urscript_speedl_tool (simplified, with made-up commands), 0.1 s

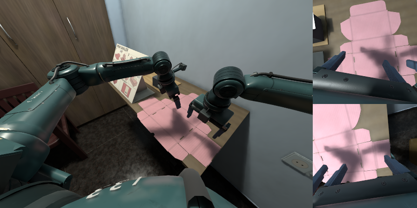R 180 332 261, 3 99 17, 65 11 -75, 110. L 83 318 418, 32 91 27, 33 16 -93, 110. Base. Camera 439, 0 65 76, 100 0 0

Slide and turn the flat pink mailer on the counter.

right: speedl(in_tool([0.000, 0.000, 0.000, 0.00, 0.00, 0.00]), a=5)
right: rq_move(0)
left: speedl(in_tool([-0.024, 0.039, 0.037, -0.12, -0.29, -0.73]), a=5)
left: rq_move(0)
set_base([0.000, 0.000, 0.00])
